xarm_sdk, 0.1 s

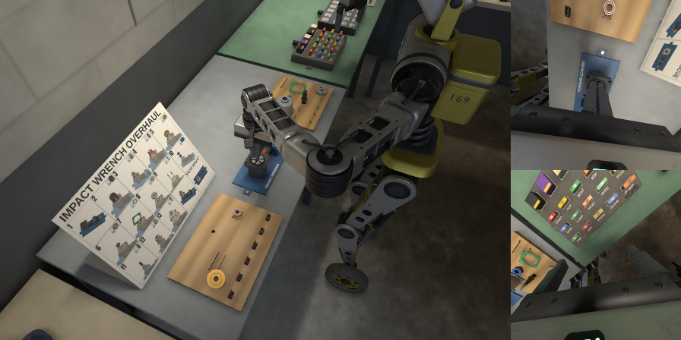R 330 -431 189, 0 0 -100, -50 -87 0, 110. L 401 325 147, 0 1 -100, 100 0 0, 2. Base. Camera 131 927 911, 25 -56 -79, -91 -41 0
right.set_servo_cartesian([329.7, -431.1, 188.5, -179.9, -0.1, -30.0])
right.set_gripper_position(850)
left.set_servo_cartesian([401.4, 324.7, 146.7, -180.0, -0.3, 89.9])
left.set_gripper_position(15)
base.move(0.0, 0.0, 0.0)

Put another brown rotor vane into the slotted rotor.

right.set_servo_cartesian([329.4, -430.9, 189.3, -179.8, -0.1, -30.0])
left.set_servo_cartesian([410.9, 308.2, 133.7, -180.2, -0.1, 89.9])
left.set_gripper_position(0)
base.move(-0.2, 0.0, 0.0)
